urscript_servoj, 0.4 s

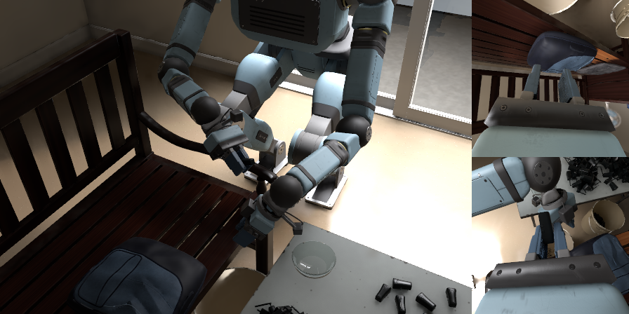R joints 54 -4 -53 69 -122 49 -37, 692 204 342, 31 80 -52, 95 -21 25, 15. L joints 39 10 -8 66 43 -81 115, 775 251 204, 33 -51 -80, 91 39 13, 34. Torso joints 42. Camera 1482 714 1131, -65 -43 -63, -53 85 -4
servoj([0.9360, -0.0757, -0.9249, 1.1978, -2.1362, 0.8595, -0.6451]) # right
rq_move(214) # right
servoj([0.6767, 0.1771, -0.1413, 1.1497, 0.7483, -1.4057, 2.0109]) # left
rq_move(163) # left
set_torso([0.042])

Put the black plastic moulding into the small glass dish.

servoj([0.9372, -0.0754, -0.9243, 1.1988, -2.1358, 0.8609, -0.6442]) # right
rq_move(234) # right
servoj([0.8015, 0.2792, -0.1975, 1.2273, 0.8846, -1.6897, 1.7914]) # left
set_torso([0.041])
